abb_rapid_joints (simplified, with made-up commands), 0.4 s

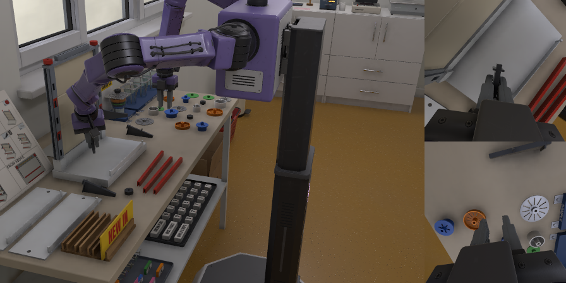R joints 124 -16 -12 110 -133 27 39, 444 -260 863, 1 0 -100, 100 0 1, 27. L joints 97 49 53 96 -59 -44 -14, 523 190 875, 12 -38 -92, -86 -49 10, 11. Torso joints 822. Base. Camera -199 1437 1521, 23 -88 -41, -96 -27 3
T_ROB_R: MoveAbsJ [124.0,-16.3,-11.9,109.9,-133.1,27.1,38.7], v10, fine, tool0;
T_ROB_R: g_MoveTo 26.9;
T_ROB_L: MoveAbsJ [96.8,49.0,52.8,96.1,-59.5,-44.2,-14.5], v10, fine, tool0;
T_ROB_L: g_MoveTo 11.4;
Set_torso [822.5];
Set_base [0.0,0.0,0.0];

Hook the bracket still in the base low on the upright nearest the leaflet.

T_ROB_R: MoveAbsJ [123.9,-16.3,-11.9,109.8,-133.0,27.0,38.7], v10, fine, tool0;
T_ROB_L: MoveAbsJ [111.4,44.7,38.1,103.0,-75.1,-41.4,36.7], v150, fine, tool0;
T_ROB_L: g_MoveTo 0.3;
